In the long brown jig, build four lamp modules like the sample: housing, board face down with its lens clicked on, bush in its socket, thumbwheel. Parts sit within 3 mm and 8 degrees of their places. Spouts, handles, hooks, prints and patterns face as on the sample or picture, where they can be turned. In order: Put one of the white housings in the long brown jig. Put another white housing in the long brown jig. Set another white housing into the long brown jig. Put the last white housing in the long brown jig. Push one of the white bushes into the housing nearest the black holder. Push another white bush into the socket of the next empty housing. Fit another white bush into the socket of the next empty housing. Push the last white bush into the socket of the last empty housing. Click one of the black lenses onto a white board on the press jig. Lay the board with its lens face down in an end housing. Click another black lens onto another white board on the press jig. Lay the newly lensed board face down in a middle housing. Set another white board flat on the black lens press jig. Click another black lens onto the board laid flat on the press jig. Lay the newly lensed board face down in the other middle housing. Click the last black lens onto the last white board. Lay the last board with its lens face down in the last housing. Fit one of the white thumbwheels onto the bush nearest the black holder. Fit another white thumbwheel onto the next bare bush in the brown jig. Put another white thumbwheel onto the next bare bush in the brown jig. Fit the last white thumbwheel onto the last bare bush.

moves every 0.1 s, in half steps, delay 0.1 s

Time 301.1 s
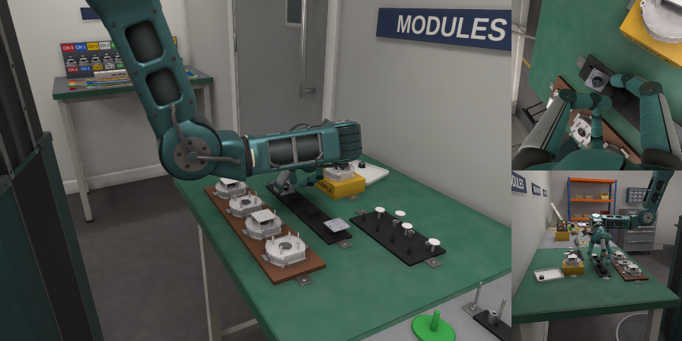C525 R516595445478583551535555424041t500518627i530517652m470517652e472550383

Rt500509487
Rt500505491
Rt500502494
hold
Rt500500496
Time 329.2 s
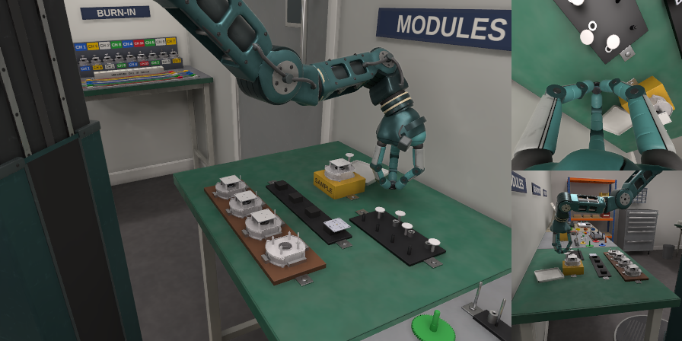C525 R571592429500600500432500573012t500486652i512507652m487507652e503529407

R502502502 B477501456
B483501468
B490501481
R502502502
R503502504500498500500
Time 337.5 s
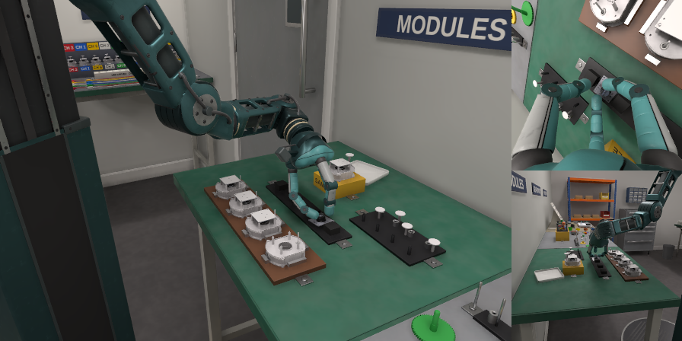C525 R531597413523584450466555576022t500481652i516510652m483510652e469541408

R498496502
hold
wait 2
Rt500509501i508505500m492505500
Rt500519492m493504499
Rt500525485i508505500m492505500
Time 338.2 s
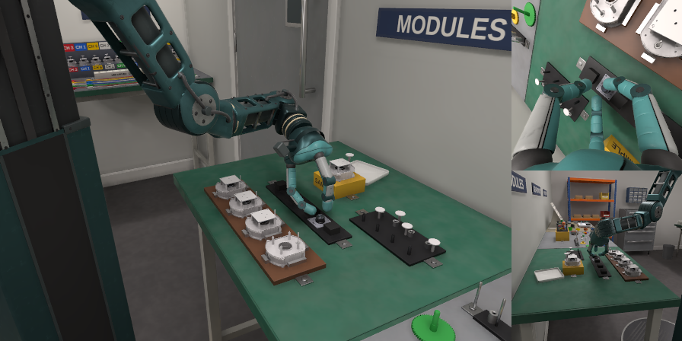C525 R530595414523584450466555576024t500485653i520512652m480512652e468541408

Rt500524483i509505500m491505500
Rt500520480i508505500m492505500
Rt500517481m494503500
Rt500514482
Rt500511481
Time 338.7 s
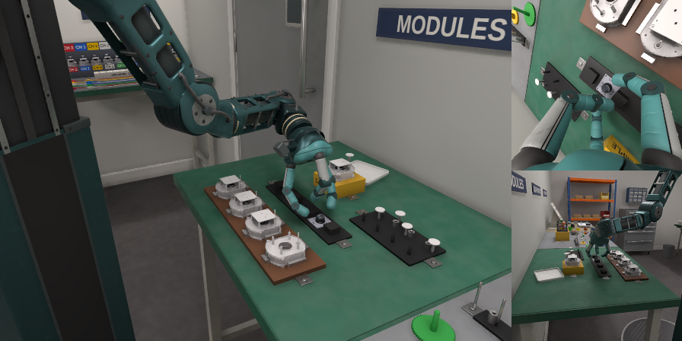C525 R530595414523584450466555576046t500522624i531518652m469518652e468541408

Rt500506491
Rt500502495
Rt500499497
hold
R500498500t500489517i498499500m502499500
R500494500502500500500t500454544i493496500m507496500
R500488500506500501500i490494500m510494500
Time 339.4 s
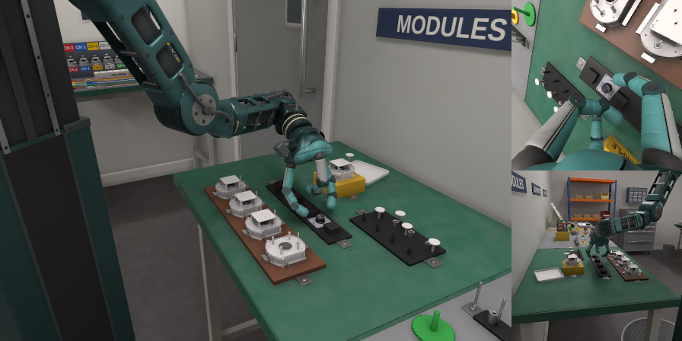C525 R530595414523584450466555576049t500526613i532518652m469518652e468541408

R502486498515500508500t500467522i490494500m510494500
R502486498527500514500i490494500m510494500
R502490498540500520500t500457506i497498499m503498499
R502496498548498522500t500462503i481489493m518489493
R499504496548498522500t500500499i497498500m503498500
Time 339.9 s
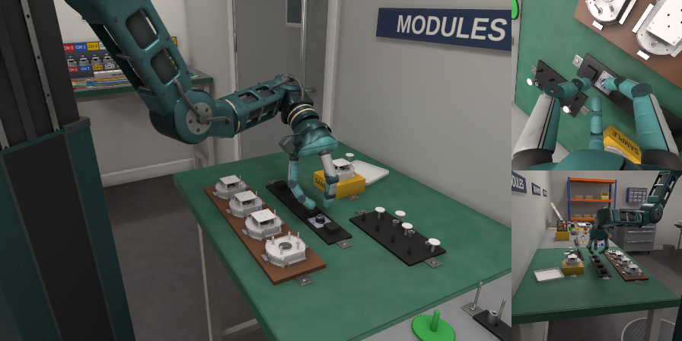C525 R530592415515593467462536585030t500473656i519511652m482511652e467544403

R499510496542498519500t500529495
R500512498529500514500
R502512500517500507500
hold
hold
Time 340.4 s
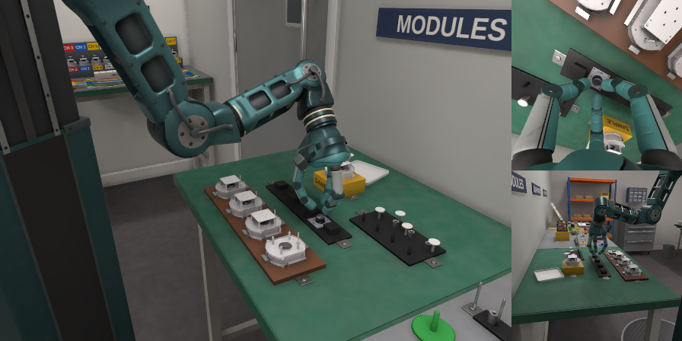C525 R530595415500600499458501591019t500481653i515509652m485509652e468546395

hold
hold
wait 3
R500504500
R500510500
R500516500
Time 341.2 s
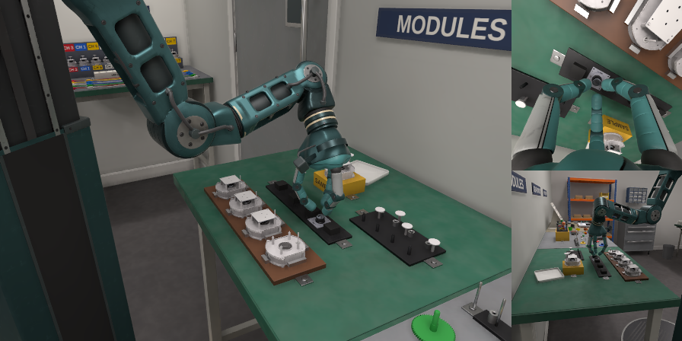C525 R530595415500600500458500591019t500481653i515509652m485509652e468546395

R500520500
R500520500
R500518500
R500512500
R500508500
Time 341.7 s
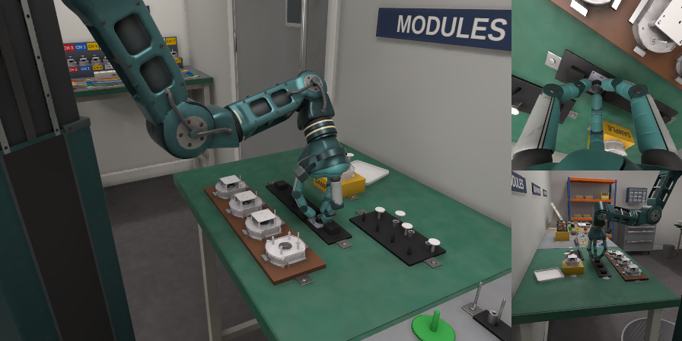C525 R530600415500600500458500591019t500481653i515509652m485509652e467546395

hold
hold
hold
Rt500504500i496498500m503498500
hold
Rt500505500i496498500m504498500
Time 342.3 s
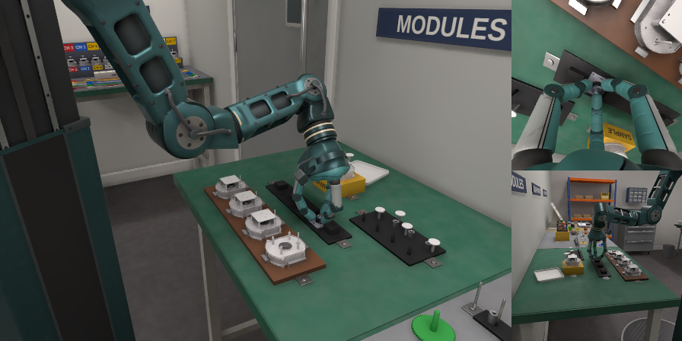C525 R530601415500600500458501591016t500484652i514508652m486508652e467546395

Rt500501499i499499499m501500499
Rt500505497i494496496m506497496
Rt500509495i489493493m511494493
Rt500511495i486492492m513493493
hold
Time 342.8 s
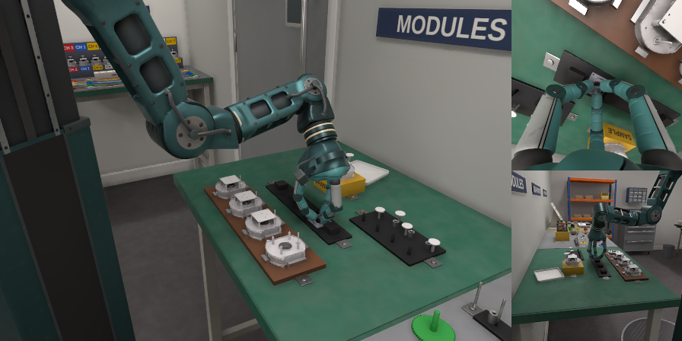C525 R530601415500600500458500591012t500486652i512507652m488507651e467546395

Ri487493493
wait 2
R500496500
R500492500
R500490500
R500490500
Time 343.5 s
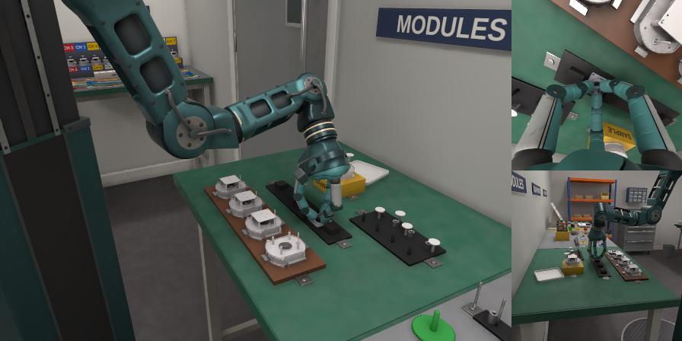C525 R530600415500600500458500591011t500486652i512507652m488507651e467546395

hold
hold
hold
R500492500
R500482498
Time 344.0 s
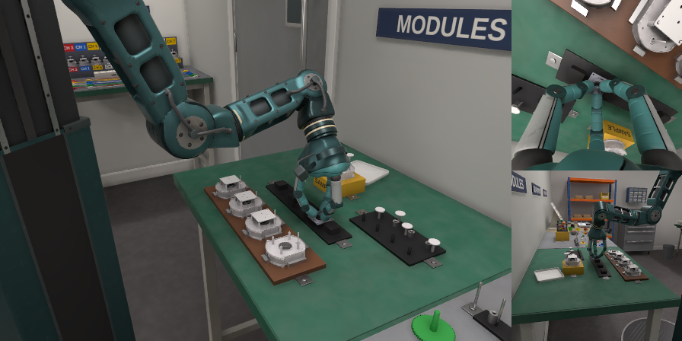C525 R530599415500600500458500591011t500486652i512507652m488507651e467546395

R506472487
R512472474
R516484463
R518502461
R514516471
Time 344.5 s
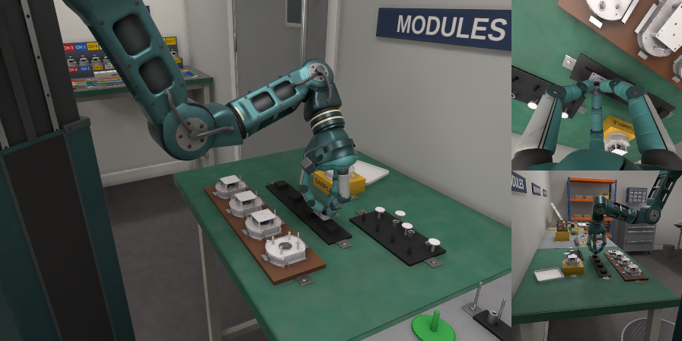C525 R532594409500600500458500591011t500486652i512507652m488507651e468546393

R508522485
R501516496
R500508500
R500504500
hold
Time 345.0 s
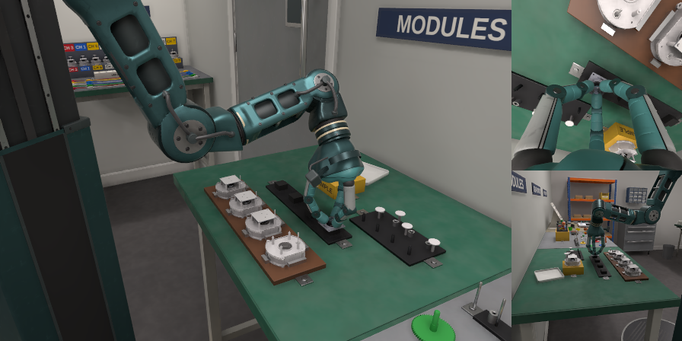C525 R534598406500600500458500591011t500486652i512507652m488507651e468546392

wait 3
Rt500505498i494496497m506497497
Rt500501500i499500500m501500500
Rt500499500i501500500m499500500
R500500500t500498500i501501500m499501500
Rt500498499i502501499m498501499
Rt500498500
Rt500498500i502501500m498501500
Rt500498500
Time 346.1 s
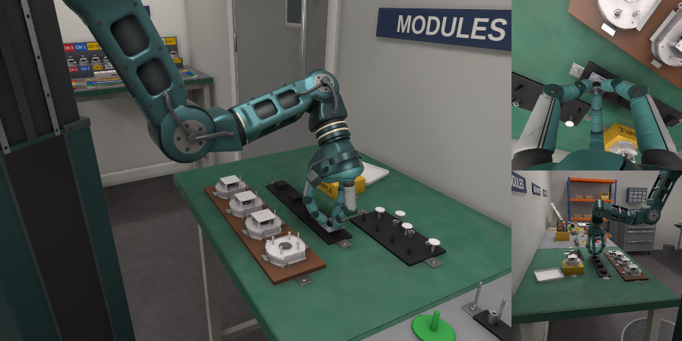C525 R534598406500600500458500591018t500483652i515509651m485509651e468546392

R500494500t500498500i502501501
R500484500m499501501
R500476500
R500476500
R500482500
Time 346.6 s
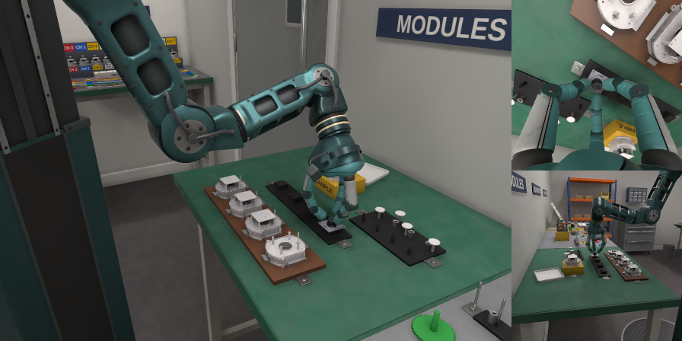C525 R534594406500600500458500591022t500481652i517510652m483510652e469546392

R500490500
Rm499500500
hold
hold
Rt500515497i508504500m492504500
Rt500522489
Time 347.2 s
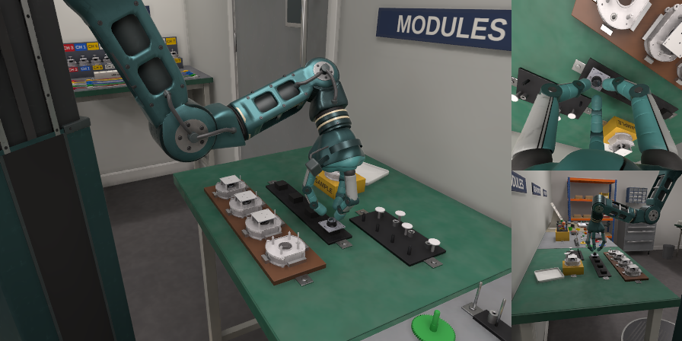C525 R534592406500600500458500591022t500481652i517510652m483510652e469546392

Rt500524484i508505500m492505500
Rt500522481i509505500m491505500
Rt500519481i508505500m492505500
Rt500515484
Rt500513480
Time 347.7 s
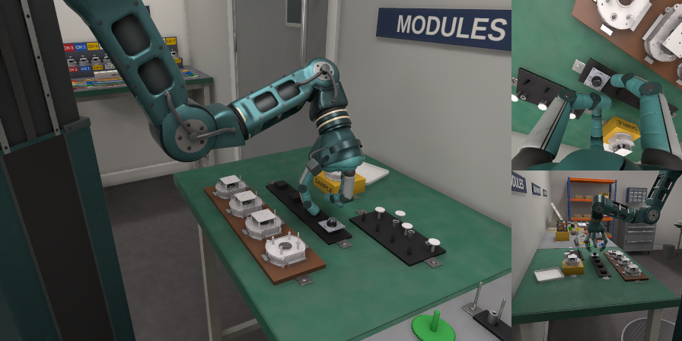C525 R534592406500600500458500591042t500518627i530517652m470517652e469546392

Rt500509487
Rt500505491
Rt500502494
hold
Rt500500495
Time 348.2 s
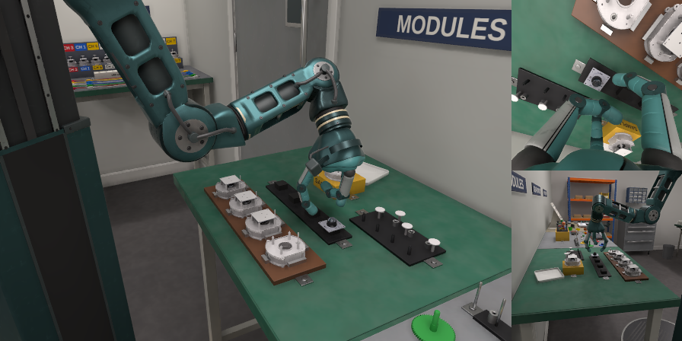C525 R534593406500600500458500591051t500529609i532518652m468519652e469546392

R500500500502500502500t500499500
R501504496509500505500t500499500
R505508491517500507500t500500499
R507514483533500515500
R511520478548500522500t500501498
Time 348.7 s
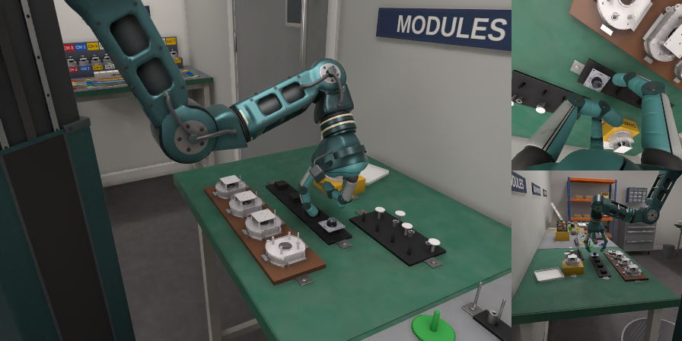C525 R534594406496600509458490590051t500528606i532518652m468519652e470546391

R512526474557500527500
R512530472559500527500
R510528476555500523500t500500501
R508526485548502520500t500500502
R505522493537502516500
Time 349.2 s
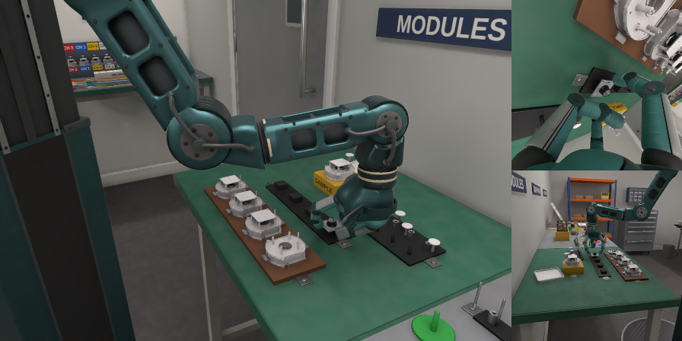C525 R536600401476583551466444575052t500529605i532518652m468519652e478544380

R502520498528500512500
R500514498517500507500t500500499
R500510498511500504500
hold
hold
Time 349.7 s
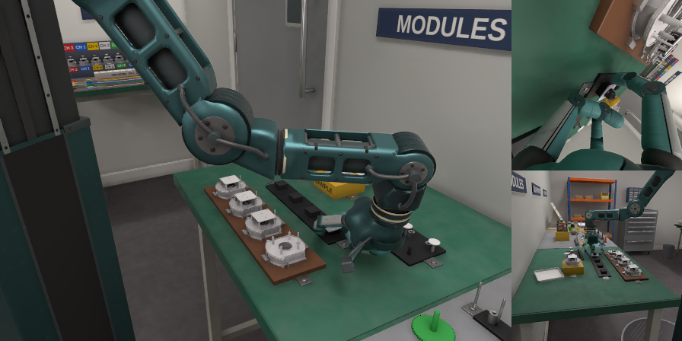C525 R537604400468565569473424559052t500529606i532518652m468519652e485540375

Rt500500501
hold
hold
R498500502t500500499
hold
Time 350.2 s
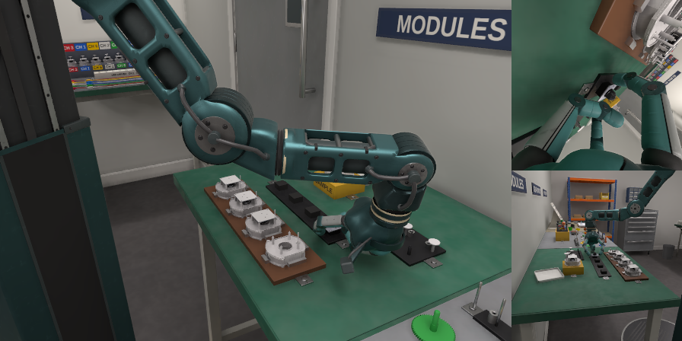C525 R537604400469565569473424559052t500529606i532518652m468519652e485540375

hold
Rt500500501
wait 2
Ri498499501m502499501
Rt500500499
hold
Ri497498500m503498500
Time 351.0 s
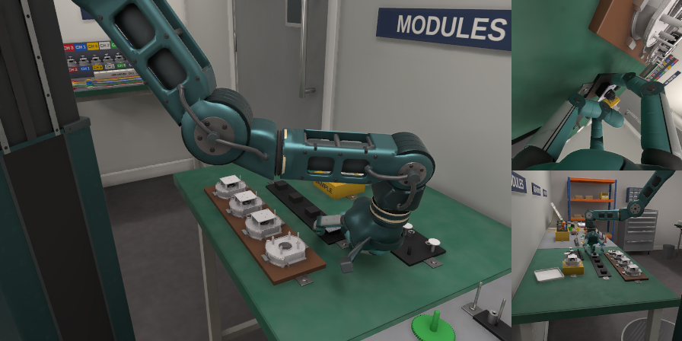C525 R536604400469565569473424559050t500529606i530518653m469518653e485540375

Ri497498500
Rt500500501i497498500m503498500
Ri497498500m503498500
Ri497498500m503498500
Rt500500499i496498499m503498499
Ri496498499m504498499
Ri496498499
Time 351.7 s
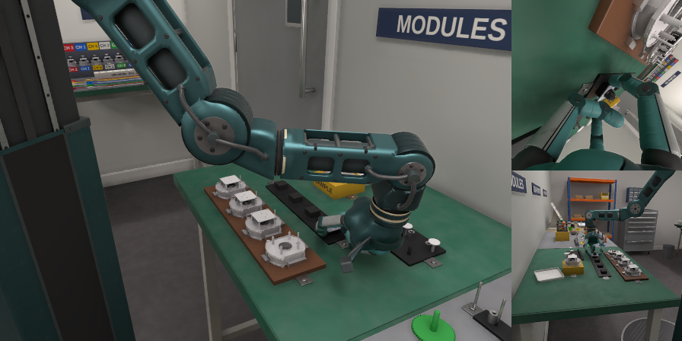C525 R536604400469565569473424559044t500529606i526515653m473516653e485540375

Rt500500501m504498499
hold
R500496500496500499500i496498499
R502490500491500497500
R501480496480500491500
R503472493467500485500
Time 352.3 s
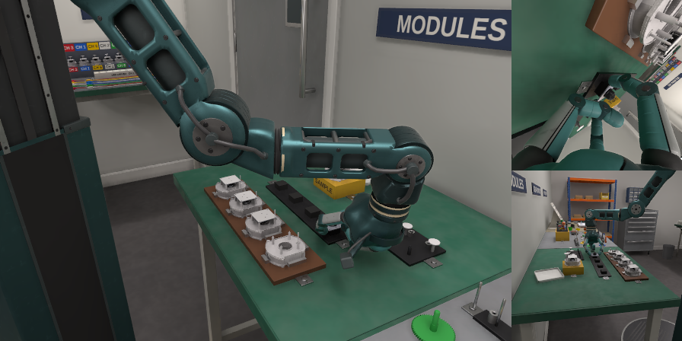C525 R537603400470569566472427562043t500529607i526515653m473515653e484540375

R500466490454500479500
R502464486447500476500
R503466481443498475500
R505470479441498475500
R504476475441500473500
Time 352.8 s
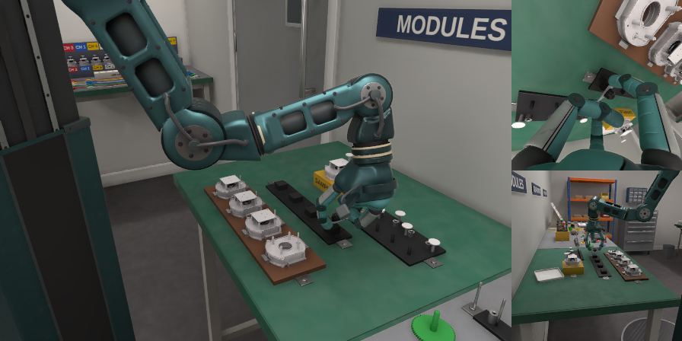C525 R538595396485593533461463584043t500529607i526515653m473515653e475545382

R504480473443500473500
R501486471441500473500
R503490471441500473500
R503494469441500473500
R503498467441500473500
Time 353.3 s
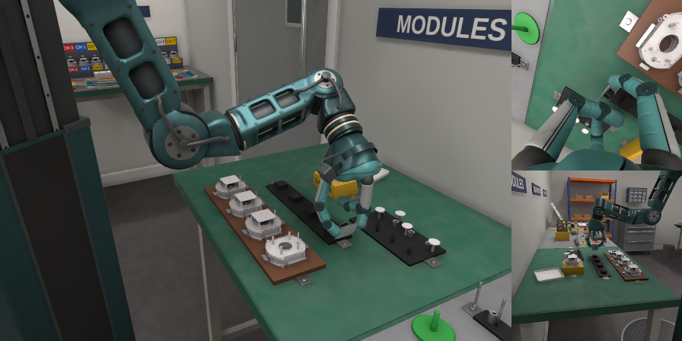C525 R539590386511596476460527588043t500529607i526515653m473515653e467547388

R502504465441500473500
R505508467441500473500
R505512469443500475500
R506516473449500476500
R504520477460500480500
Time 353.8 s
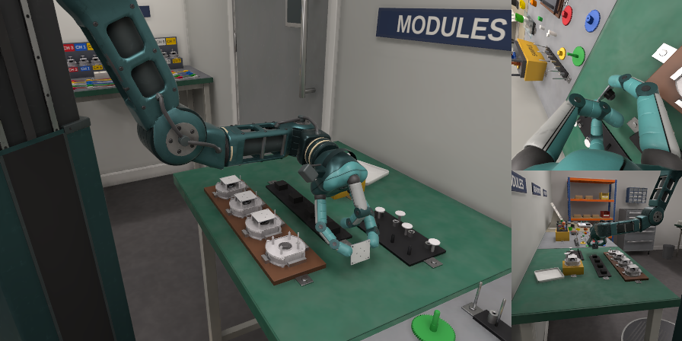C525 R541591377531566431472575560043t500529607i526515653m473515653e464548392

R503520483471500486500
R500520488483500493500
R499516494491500495500
R498512498496500499500
R498510502
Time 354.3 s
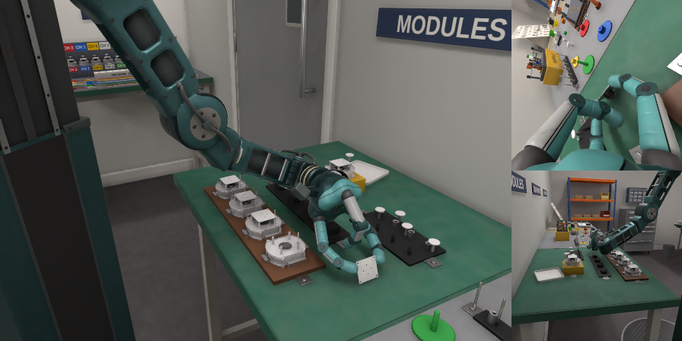C525 R542595373537548420480588543043t500529607i526515653m473515653e472544398

R499508504
R497506507
R495506507
R497506507
R499504504
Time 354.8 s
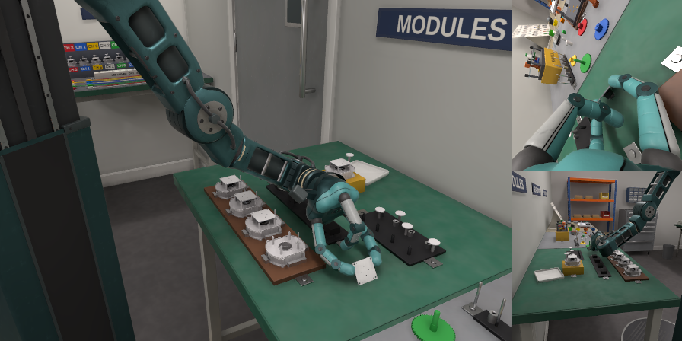C525 R541597374537548420480588543043t500529607i526515653m473515653e475542400

R498504502
hold
hold
hold
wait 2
R502500498
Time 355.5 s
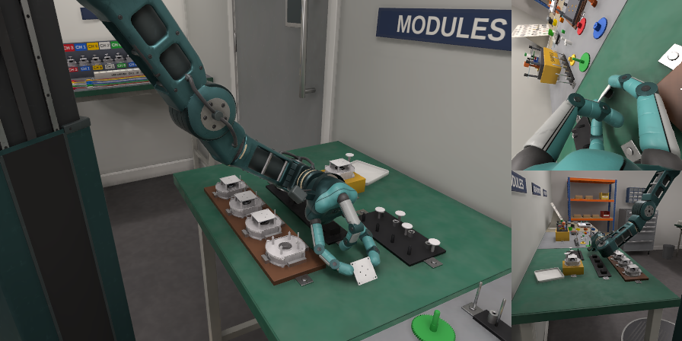C525 R541598375537548420480588543043t500529607i526515653m473515653e476541401

hold
hold
hold
Rt500500499i502501500m498501500
hold
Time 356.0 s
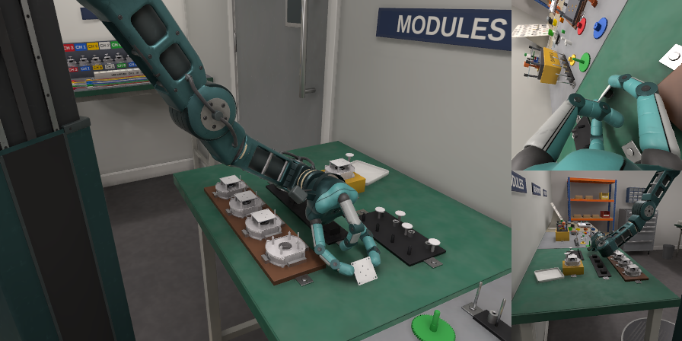C525 R541598375537548420480588543043t500529606i526515653m473515653e476541401

Rt500500501
Rt500500501i502501500m498501500
Rm498501500
Rt500500499i502501499
Rm498501499
Ri502501499
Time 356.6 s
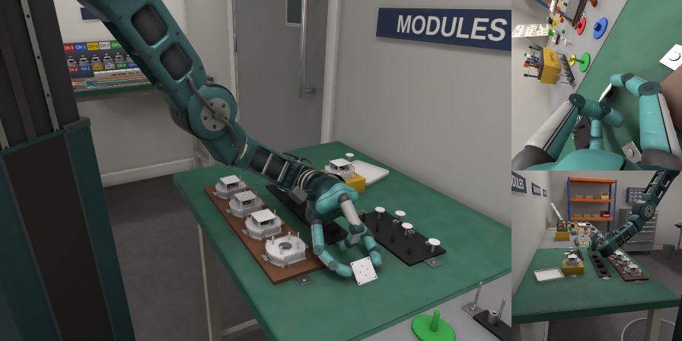C525 R541598375537548420480588543049t500529606i529517653m470517653e476541401

Ri503501500m498501500
Rt500500501i503502500m497502500
Ri503502500
hold
Rt500500499
R500500500504500501500
R500500498509500505500
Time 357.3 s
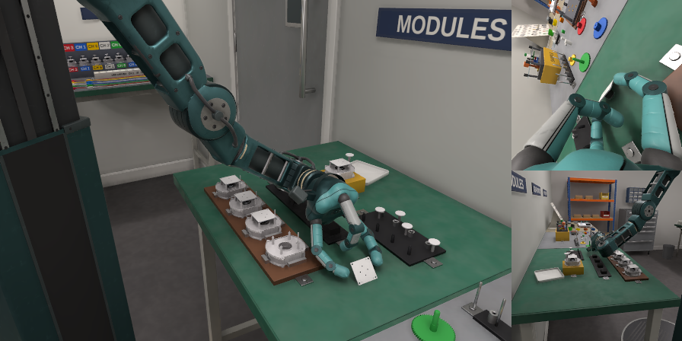C525 R541598375537548420480588543054t500529607i533519652m466519653e476541401

R499498496518502509500
R501496496528500512500t500500501
R503494493539500518500
R504494489551500524500
R506496489559500527500t500500499
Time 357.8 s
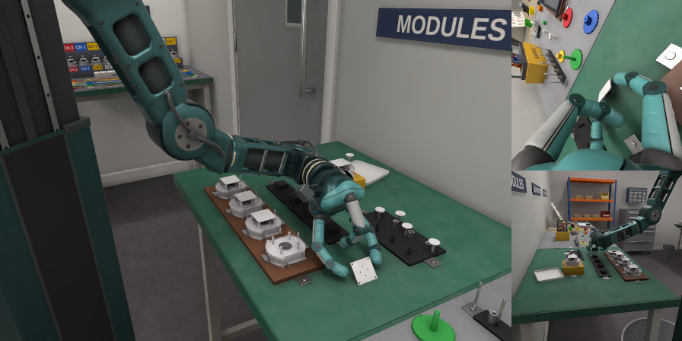C525 R541598374531567432472575560055t500529607i533519652m466519653e466547393

R506500487566500530500
R508502487570500531500
R508504489570500531500t500500501
R507506491570500531500
R505508491570500531500
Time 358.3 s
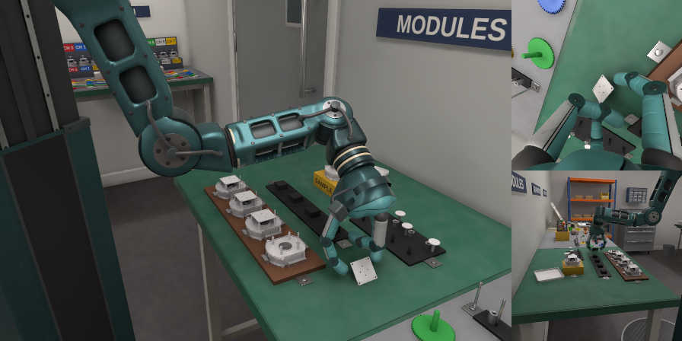C525 R542599372507598483459519589055t500530606i534519652m466519653e466548383

R505512491568498531500
R503514493561498528500t500500499
R501510496548500520500
R502504498531502513500
R500502500515500506500
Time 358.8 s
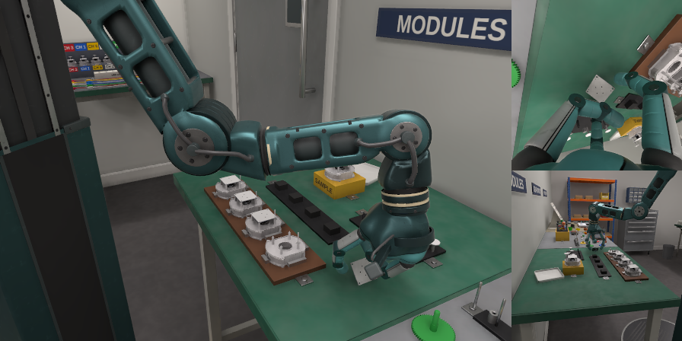C525 R542602372482591538462458582055t500530606i533519652m466519653e480543373

Rt500500501
R500500502500500500500
R500500502
Rt500500499
hold
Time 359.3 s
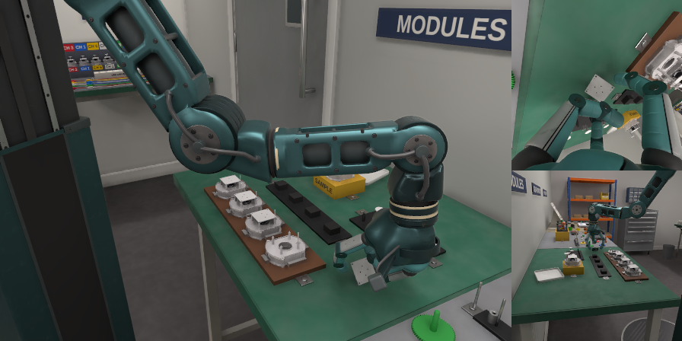C525 R542602372480587544463451579055t500529607i533519652m466519653e482541371

hold
Rt500500501
R500500502
hold
hold
Rt500500499
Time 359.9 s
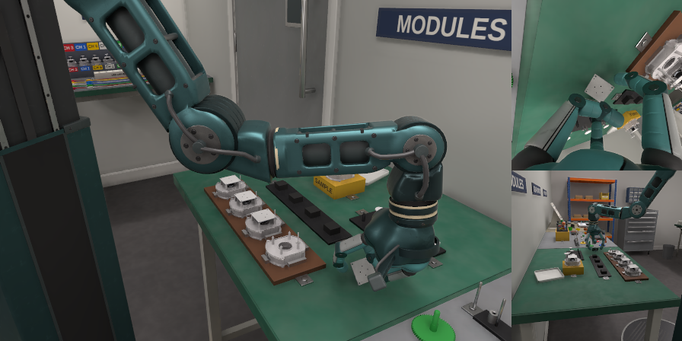C525 R542602372480587544463452579055t500530606i533519652m466519653e482541371

hold
Ri498499500m502499500
Ri498499501m502499501
Rt500500501
Ri498499501m502499501
Ri498499500m503498500
Rt500500499i497498500
Ri497498500m503498500
Ri497498500m503498500
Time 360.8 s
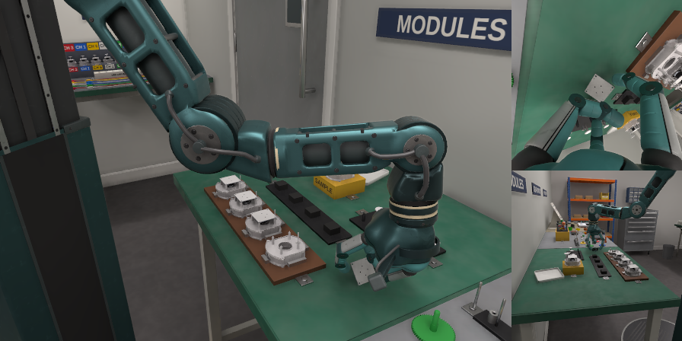C525 R542602372480588544463452579050t500530606i530518653m470517653e482541371

Rt500500501i497498500m503498500
Ri497498500m503498500
Ri497498500m503498500
Ri496498499m504498499
hold
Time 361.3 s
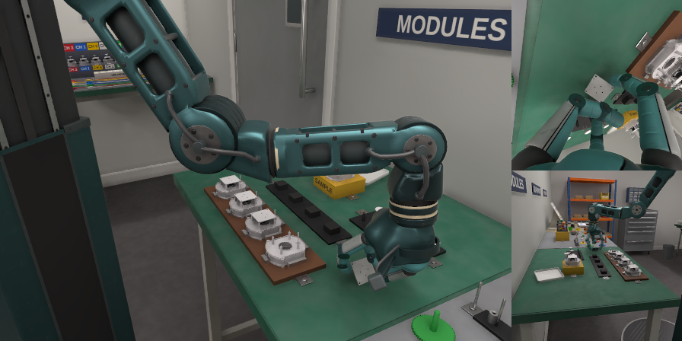C525 R542602372480587544463452579044t500530607i527516654m473515654e482541371

R500498500
R500494500t500500499
R500486500
R496470501
R492456503496500499500
